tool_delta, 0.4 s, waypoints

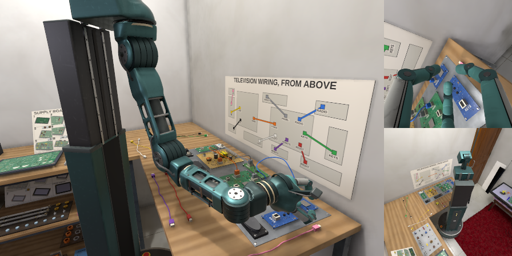R 307 385 489, 78 56 29, -52 83 -20, 34, tips 0 -25 152, 22 13 152, -22 13 152. Base. Camera 1294, -1 28 96, 100 5 0

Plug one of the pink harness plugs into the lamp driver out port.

R499546531500500500499t500499500i500501501m499500501 B500500500
